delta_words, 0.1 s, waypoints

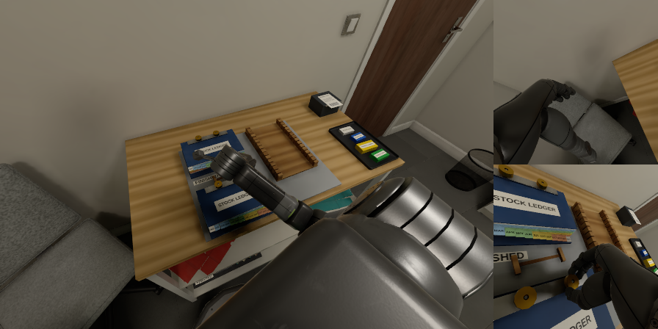R -26 579 429, 0 100 0, 33 0 94, 20, tips 15 30 124, 24 64 125, 6 65 125, -10 43 56, -22 42 51. L -464 222 235, 0 100 0, 62 0 -79, 96, tips 15 12 123, 21 -106 124, 4 -106 125, -13 -107 122, -28 -104 102. Base. Head -38 50. Camera 663, 0 77 64, 100 0 0

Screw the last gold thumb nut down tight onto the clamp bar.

R tipaway 0 close 15t503510497i499495498m500495498r500499500l501499501 L right 1 B500500500 E503498
